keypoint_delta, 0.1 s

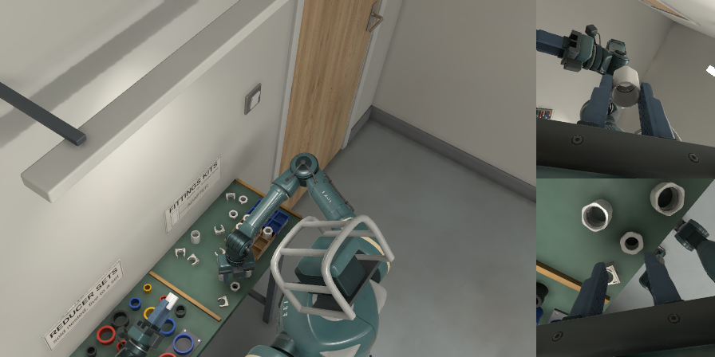R 20 1683 912, -3 100 -1, 98 4 22, 41. L -169 1566 750, 53 -34 78, -34 -92 -17, 29. Base. Camera 1764, 6 78 62, 100 -8 0

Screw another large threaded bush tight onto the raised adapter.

R503505501507502507507498506 L500500500502504501498495499 B500500500
